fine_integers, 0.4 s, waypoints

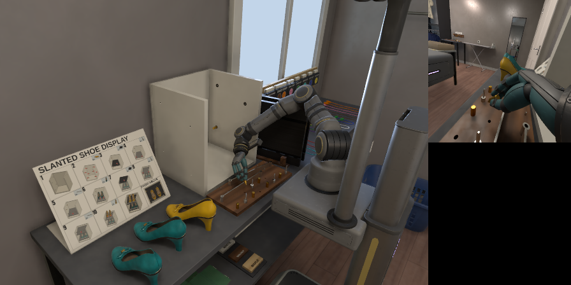R 345 113 86, -62 24 -74, 8 96 25, 4, tips 12 29 104, 20 46 105, 5 47 105. Base. Camera -232 986 773, 58 -68 -45, -76 -65 2
34497,11269,8626,120,-24389,-3470,449,1229,2910,10419,1986,4578,10548,509,4660,10540,0,0,0

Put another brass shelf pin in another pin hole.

35667,11749,8626,-3493,-21778,-4455,0,1226,3611,10220,1908,4256,10439,547,4226,10342,-2,-5,-5
